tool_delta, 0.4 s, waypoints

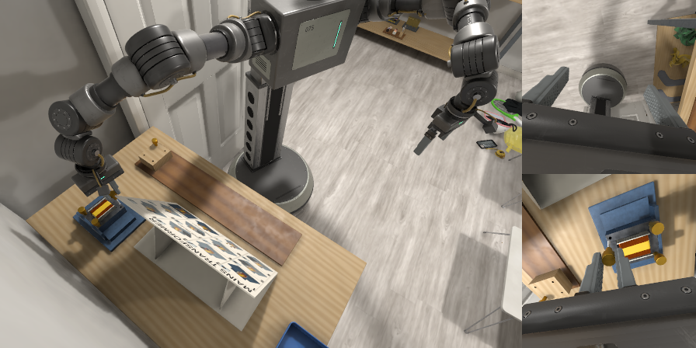R -391 752 434, 0 100 1, -67 1 -74, 19. L 559 621 571, 0 100 0, -84 0 -55, 110. Base. Camera 901, 5 82 57, 100 -7 0

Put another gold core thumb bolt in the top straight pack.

R500503509499501499481 L500499500 B500500500
